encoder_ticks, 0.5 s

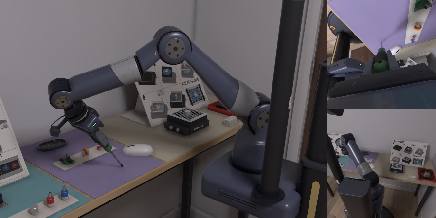R joints -49 57 51 -20 102 -33, 441 324 130, -7 -58 -81, 99 -12 0, 32. Torso joints 491. Base. Camera -452 1210 692, 56 -76 -34, -80 -60 3
1493,2702,2624,1824,3208,1669,32,491,0,0,2048

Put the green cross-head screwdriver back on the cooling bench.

1490,2764,2606,1910,3042,1691,29,491,0,0,2048
